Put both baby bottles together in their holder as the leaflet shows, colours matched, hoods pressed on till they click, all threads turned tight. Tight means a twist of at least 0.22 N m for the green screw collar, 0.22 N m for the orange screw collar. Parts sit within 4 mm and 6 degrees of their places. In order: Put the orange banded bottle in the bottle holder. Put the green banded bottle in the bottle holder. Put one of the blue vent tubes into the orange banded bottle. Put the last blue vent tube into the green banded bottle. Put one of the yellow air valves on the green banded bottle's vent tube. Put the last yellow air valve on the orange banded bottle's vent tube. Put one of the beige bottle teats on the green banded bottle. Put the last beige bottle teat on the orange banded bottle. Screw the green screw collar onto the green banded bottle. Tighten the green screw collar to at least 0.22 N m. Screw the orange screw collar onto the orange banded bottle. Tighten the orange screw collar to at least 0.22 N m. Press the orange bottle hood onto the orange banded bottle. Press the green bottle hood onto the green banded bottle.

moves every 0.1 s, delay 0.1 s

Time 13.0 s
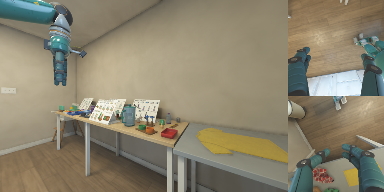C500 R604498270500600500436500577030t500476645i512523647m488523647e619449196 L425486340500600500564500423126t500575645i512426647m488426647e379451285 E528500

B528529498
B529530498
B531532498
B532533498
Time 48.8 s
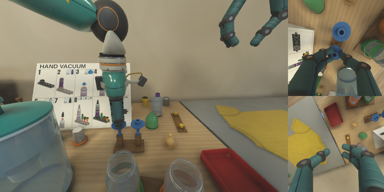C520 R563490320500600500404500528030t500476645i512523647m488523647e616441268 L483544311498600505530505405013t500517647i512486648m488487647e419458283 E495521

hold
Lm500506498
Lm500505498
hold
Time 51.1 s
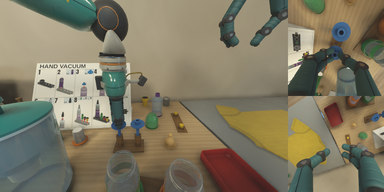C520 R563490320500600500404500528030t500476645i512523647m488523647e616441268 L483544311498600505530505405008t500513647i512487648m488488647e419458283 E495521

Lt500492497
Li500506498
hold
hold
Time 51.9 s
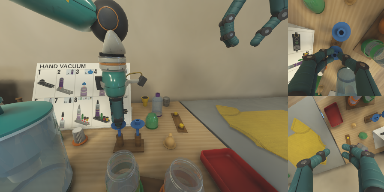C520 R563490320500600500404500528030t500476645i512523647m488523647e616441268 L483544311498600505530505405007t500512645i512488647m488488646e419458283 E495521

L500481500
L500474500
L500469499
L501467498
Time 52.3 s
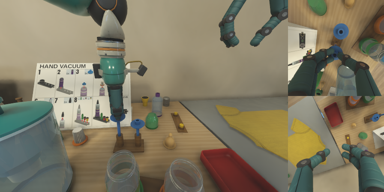C520 R563490320500600500404500528030t500476645i512523647m488523647e616441268 L483537311498600505530505405007t500512645i512488647m488488646e418453282 E495521

L504467495e501479494
L514466485
L524467473
L532474464
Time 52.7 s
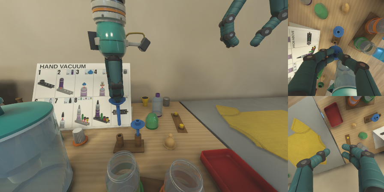C520 R563490320500600501404500528030t500476645i512523647m488523647e616441268 L485521308499600505530505405007t500512645i512488647m488488646e418445279 E495521

L536479460500499500500
L539485458
L539489457e534484500
L537493459500500500500e536485499
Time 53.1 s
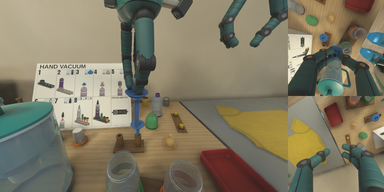C520 R563490320500600500404500528030t500476645i512523647m488523647e616441268 L500511291498600505530505405007t500512645i512488647m488488646e429437279 E495521

L535497462e535489498
L527505470
L518510480
L509509490
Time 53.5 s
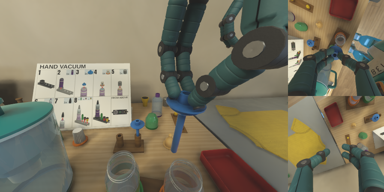C520 R563490320500600501404500528030t500476645i512523647m488523647e616441268 L515510274498600505530506405007t500512645i512488647m488488646e444432278 E495521

hold
L500500500
L499500500500500499500
hold
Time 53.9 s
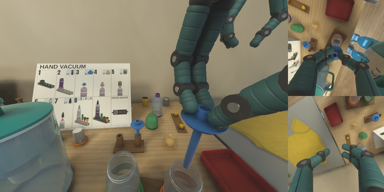C520 R563491320500600500404500528030t500476645i512523647m488523647e616441268 L517512272498600505530505405007t500512645i512488647m488488646e447433279 E495521

hold
L500511502
L501522502
L501531502
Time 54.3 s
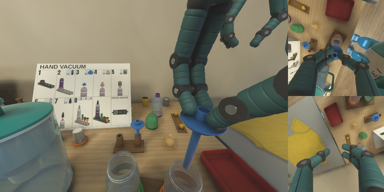C520 R563490320500600501404500528030t500476645i512523647m488523647e616441268 L517514272499600505530505405007t500512645i512488647m488488646e447435279 E495521

L500535501500501500500
L499538500
L499536500e507518506
L500526500e506512503
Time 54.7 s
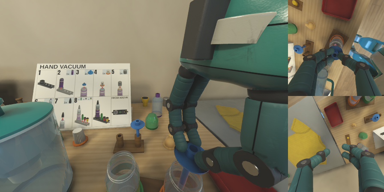C520 R563491320500600500404500528030t500476645i512523647m488523647e616441268 L517529272498600505530505405007t500512645i512488647m488488646e450443282 E495521

L500514501e503507502
L500506501
hold
Li500508497m500507498
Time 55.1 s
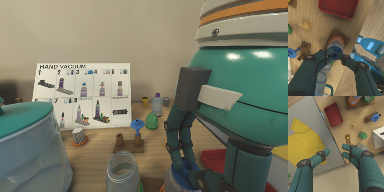C520 R563490320500600500404500528030t500476645i512523647m488523647e616441268 L517536273499600505530505405006t500511645i512487647m488487646e451446284 E495521

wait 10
L500501499t500496499i500505498m500505498
L500500499t500499500i500501500m500501500
Lt500501500i500499500m500499500
L499498500t500502500i500497500m500497500
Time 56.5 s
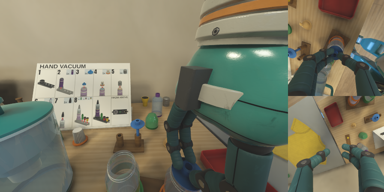C520 R563490320500600500404500528030t500476645i512523647m488523647e616441268 L517535272499600505530505405008t500512645i512487647m488487647e451446283 E495521

L498488501500499500500t500504500i500496500m500496500
R498501500 L494478504500497500500t500506500i500495500m500495500
R486508498 L479475513500491500500t500514500i500487500m500487500
R471517497 L463477523499486499500t500518500i500484500m500483500
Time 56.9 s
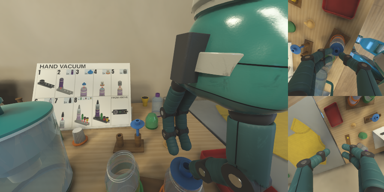C520 R562491320500600501404500528030t500476645i512523647m488523647e616441268 L515529274498600505533505406017t500517645i512482647m488483647e449443283 E495521

R459523496500500501500 L452479529499483499500m500486500
R452526495 L448481531499481500500e448489488
R449528494 L448483531499481500500e451491485
R449529494501500501500 L448484531500481500500e453494483
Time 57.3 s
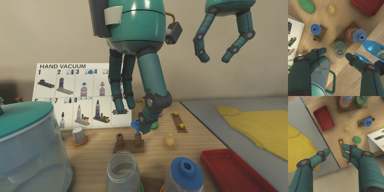C520 R544501318499600501404499528030t500476645i512523647m488523647e609443276 L494520287498600503557503418048t500533645i512468647m488467647e428438279 E495521

R448530494501500502500e466508524 L446486528500481500500t500501500e455497481
R448529495e463509522 L444486525499481500500e458498478
R449529495500500502500e461512521 L442488522499481500500e460499476
R450531494 L441491518500481499500e462500474
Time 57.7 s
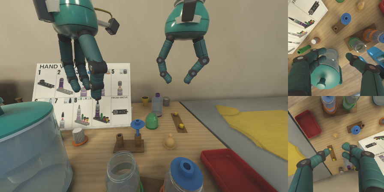C520 R521514316498600501404497528030t500476645i512523647m488523647e593447287 L470514300498600502578502438050t500534645i512467647m488467647e407437271 E495521

R453533494 L439495513500481500500e462503472
R458531496501500502500 L438494509500482500500e465503470
R470529497 L438497505500482500500e468502468
R482525498 L438500501500481500500
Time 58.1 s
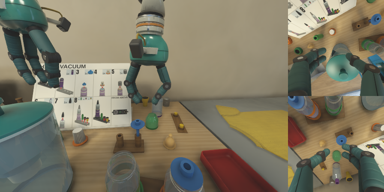C520 R501528314496600501404496528030t500476645i512523647m488523647e576454294 L443511305499600501593501463050t500534645i512467647m488467647e390437258 E495521

R491513499 L438502500500481499500
L438508499499481499500
L444517499500482500500
L452526500500483500500
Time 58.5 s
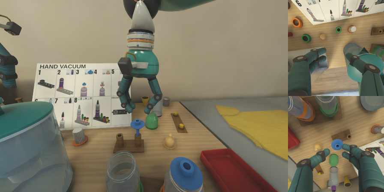C520 R498533313495600502404495528030t500476645i512523647m488523647e571458296 L415514305500600500600500491050t500534645i512467647m488467647e378441244 E495521

L468530500500486500500
L484527500500490500500e497507499
L495516500e500501501
L499506500
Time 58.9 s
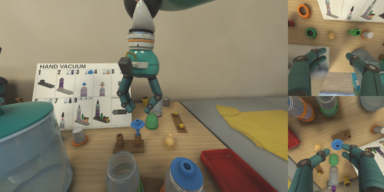C520 R498533313495600502404495528030t500476645i512523647m488523647e571458296 L404525305500600500600500509050t500534645i512467647m488467647e374446240 E495521

hold
hold
hold
hold
R499510502 L501500500500499500500
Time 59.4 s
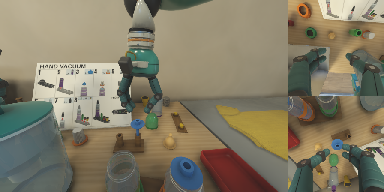C520 R498533313495600502404495528030t500476645i512523647m488523647e571458296 L403526305500600500600500510050t500534645i512467647m488467647e374445240 E495521

R498518503
R498520503 L500500500
R499518502
R500516500
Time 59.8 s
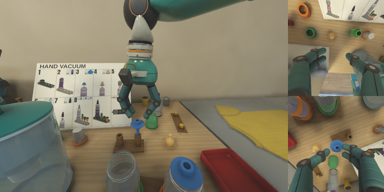C520 R497539314495600501404495528030t500476645i512523647m488523647e570462297 L403526305500600500599500511050t500534645i512467647m488467647e374445240 E495521

R500511500
R500506500
hold
hold
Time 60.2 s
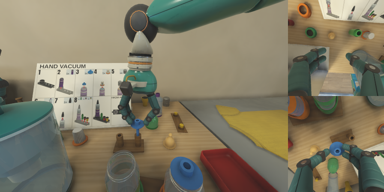C520 R497544314495600501404495529030t500476645i512523647m488523647e569465297 L403526305500600500599500511050t500534645i512467647m488467647e374445240 E495521

hold
Rt500505500i500495500m500495500
hold
Rt500505500i500495500m500495500
Rt500505500i500494500m500494500
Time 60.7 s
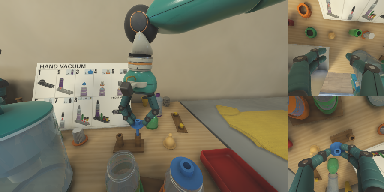C520 R497544314495600501404495528022t500480645i512519647m488519647e570465297 L403526305500600500599500511050t500534645i512467647m488467647e374445240 E495521

Rt500505500i500495500m500495500
Rt500505500i500494500m500494500
Rt500502500i500494500m500494500
Rt500502499i500498499m500498499
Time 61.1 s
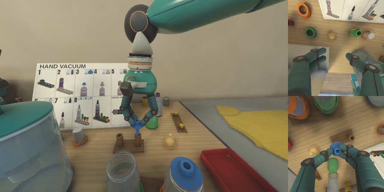C520 R497544314495600502404495528014t500484646i512514647m488514647e569465297 L403526305500600500599500511050t500534645i512467647m488467647e374445240 E495521

Rt500506498i500497498m500497498
Rt500509496i500495497m500495497
hold
Rt500509496i500494498
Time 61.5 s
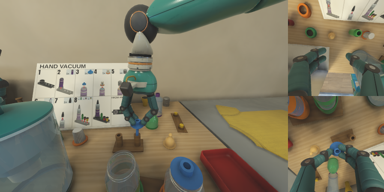C520 R497544314495600501404495528012t500484646i512513646m488513646e570465297 L403526305500600500599500511050t500534645i512467647m488467647e374445240 E495521

Rt500509497
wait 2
Rt500504498i500497499m500498499
Rt500500499i500499500m500500501
Rt500498500i500502500m500502500
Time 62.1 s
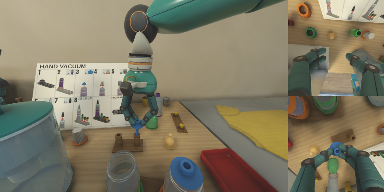C520 R497544314495600501404495528012t500484646i512513646m488512646e569465297 L403526305500600500599500511050t500534645i512467647m488467647e374445240 E495521

Rt500498500i500503500m500503500
hold
Ri500503500m500503500
hold
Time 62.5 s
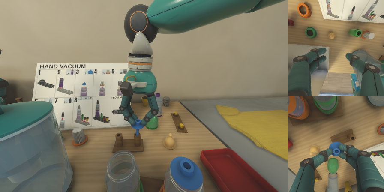C520 R497544314495600502404495528015t500482646i512515646m488514646e569465297 L403526305500600500599500511050t500534645i512467647m488467647e374445240 E495521

R500499500
hold
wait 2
Rt500505500i500496501m500496501
hold
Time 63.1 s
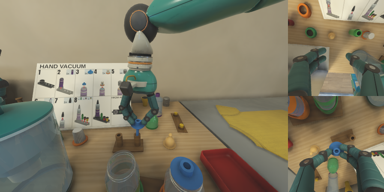C520 R497544314495600502404495528018t500482646i512517646m488517646e570465297 L403526305500600500599500511050t500534645i512467647m488467647e374445240 E495521

Rt500506500i500495500m500495500
Rt500506500i500494500m500494500
Rt500501500i500494500m500494500
Rt500503499i500497499m500497499
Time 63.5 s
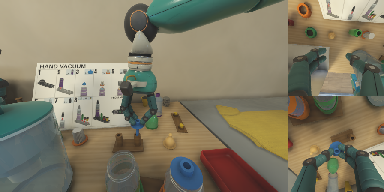C520 R497544314495600502404495528008t500487646i512513647m488512648e570465297 L403526305500600500599500511050t500534645i512467647m488467647e374445240 E495521

Rt500506496i500496497m500496497
Rt500510496i500495497m500495497
Rt500509496
Ri500494498m500494498
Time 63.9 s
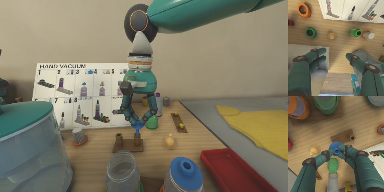C520 R497544314495600501404495528007t500487645i512512647m488511647e570465297 L403526305500600500599500511050t500534645i512467647m488467647e374445240 E495521

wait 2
R500497500
R500493500
R500487500
R500481500
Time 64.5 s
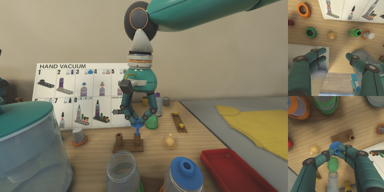C520 R497542314495600502404495528007t500488645i512512647m488512647e570464297 L403526305500600500599500511050t500534645i512467647m488467647e374445240 E495521

R500474500e502482497
R500469499
R499469496
R499472490
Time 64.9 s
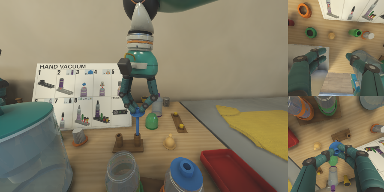C520 R497532314495600502404495528007t500488645i512512647m488512647e571458296 L403526305500600500599500511050t500534645i512467647m488467647e374445240 E495521

R499472477
R498473462
R497474454e501478495
R497476451e498477494
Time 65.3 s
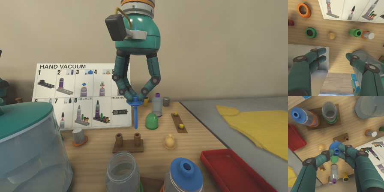C520 R496519304495600502404495528007t500488645i512512647m488512647e572451294 L403526305500600500599500511050t500534645i512467647m488467647e374446240 E495521

R497480452e495481495
R496484456e493485496
R497497465e492492498
R498505476
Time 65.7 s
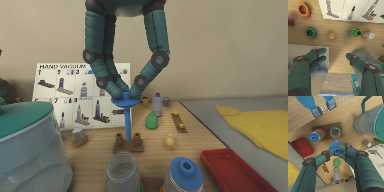C520 R494510283495600502404495529007t500488645i512512647m488512647e570442292 L403526305500600500599500511050t500534645i512467647m488467647e374445240 E495521

R500506488
R500502496
hold
hold
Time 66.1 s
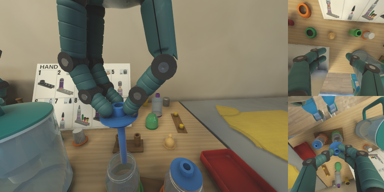C520 R494512277495600501404495529007t500488645i512512647m488512647e568441292 L403526305500600500599500511050t500534645i512467647m488467647e374446240 E495521

R496511505499500499500
R492523508
R494531506
R498534503
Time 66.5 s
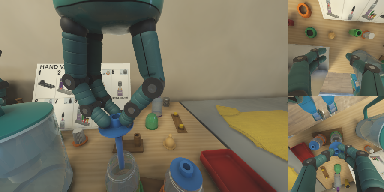C520 R492518279496600500404496529007t500488645i512512647m488512647e566445293 L403526305500600500599500511050t500534645i512467647m488467647e374446240 E495521

R500537501
R500535500
R500525500500500500500
R500515500
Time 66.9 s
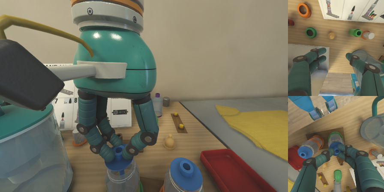C520 R492534279496600500404496529007t500488645i512512647m488512647e564454296 L403526305500600500599500511050t500534645i512467647m488467647e374446240 E495521

R500507500
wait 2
Rt500505498i500495498m500495498
R500500500t500502499i500498499m500498499
Rt500499500i500501500m500501500
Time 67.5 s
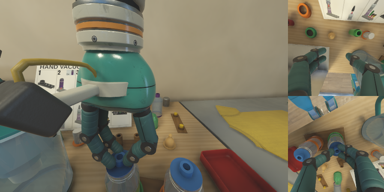C520 R492536279496600500404496528007t500488645i512512647m488512647e563457296 L403526305500600500599500511050t500534645i512467647m488467647e374446240 E495521

R501498500t500498500i500502500m500502500e500495500
R502489501t500497500i500504500m500504500
R504482505t500496500i500504500m500504500
R515488518t500492500i500509500m500509500
R528499531500500501500i500507500m500507500
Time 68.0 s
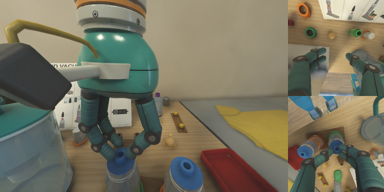C520 R493531280496600500404496528014t500484645i512515647m488515647e565453296 L403526305500600500599500511050t500534645i512467647m488467647e374445240 E495521

R535508539t500495500
R537512542
R537514543501500501500e535507491
R537515543
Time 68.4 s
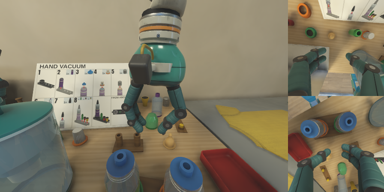C520 R507534296495600500404495528027t500478645i512522647m488522647e581456293 L403526305500600500599500511050t500534645i512467647m488467647e374445240 E495521

R537515543
R537516542500500501500
R537515542
R536517542
